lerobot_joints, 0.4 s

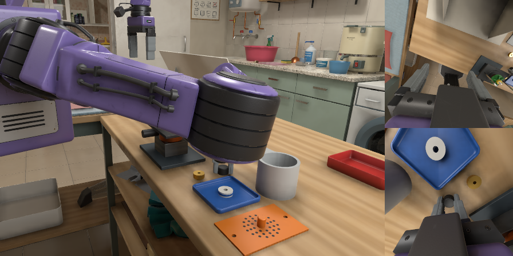R joints 63 71 109 118 -67 -107 -143, 436 -290 17, 0 0 -100, -68 73 0, 26. L joints 155 19 34 95 -4 -89 62, 490 146 259, 0 0 -100, 0 -100 0, 94. Torso joints 672. Base. Camera -65 -711 328, 65 70 -31, 74 -68 2
{"right_j1.pos": 62.8, "right_j2.pos": 70.7, "right_j3.pos": 109.2, "right_j4.pos": 118.1, "right_j5.pos": -66.7, "right_j6.pos": -107.2, "right_j7.pos": -143.0, "right_grip.pos": 27, "left_j1.pos": 154.6, "left_j2.pos": 18.8, "left_j3.pos": 34.2, "left_j4.pos": 94.7, "left_j5.pos": -3.7, "left_j6.pos": -89.2, "left_j7.pos": 61.5, "left_grip.pos": 100, "t1.pos": 672.2, "forward.pos": 0.0, "left.pos": 0.0, "turn_left.pos": 0.0}

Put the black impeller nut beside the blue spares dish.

{"right_j1.pos": 62.9, "right_j2.pos": 70.8, "right_j3.pos": 109.3, "right_j4.pos": 118.2, "right_j5.pos": -66.5, "right_j6.pos": -107.3, "right_j7.pos": -142.9, "right_grip.pos": 42, "left_j1.pos": 154.6, "left_j2.pos": 18.8, "left_j3.pos": 34.2, "left_j4.pos": 94.7, "left_j5.pos": -3.7, "left_j6.pos": -89.2, "left_j7.pos": 61.5, "left_grip.pos": 100, "t1.pos": 672.2, "forward.pos": 0.0, "left.pos": 0.0, "turn_left.pos": 0.0}
